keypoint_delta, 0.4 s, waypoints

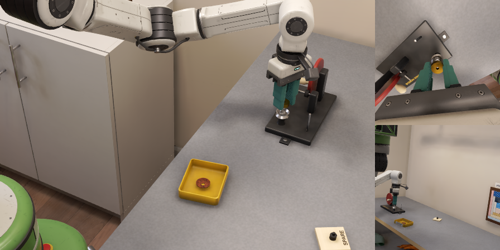R 243 829 1122, 0 100 0, -83 0 -56, 26. Base. Camera 914, 1 63 78, 100 -1 0

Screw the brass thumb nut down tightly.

R500499500481501469519501531 B500500500
